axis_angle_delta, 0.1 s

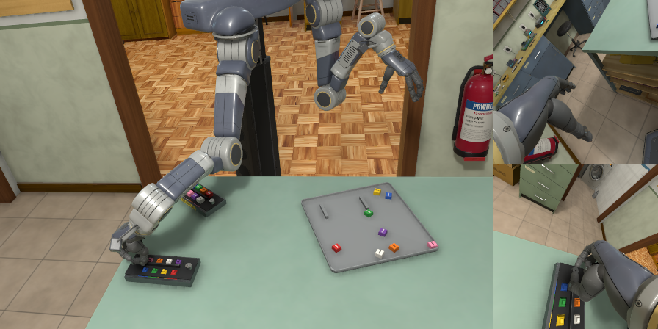R 166 -734 29, 0 0 -100, -97 -24 0, 4, tips 18 33 106, 18 59 108, 7 45 63, -10 43 56, -22 42 51. L 371 200 138, 0 0 -100, -100 0 0, 96, tips 15 12 123, 21 -106 124, 4 -106 125, -13 -107 122, -28 -104 102. Base. Camera 940 -1014 775, -62 56 -55, 72 68 -12

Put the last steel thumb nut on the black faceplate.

right position: 0.0 -0.1 0.1; rotation: 0.00 0.00 1.00 20.2; gripper: 0.9; thumb: 0.0 -0.3 0.0; index: 0.0 0.4 0.0; middle: 0.0 0.0 0.0; ring: 0.0 0.0 0.0; little: 0.0 0.0 0.0
left position: 0.0 0.0 0.0
base: 0.0 0.0 0.0
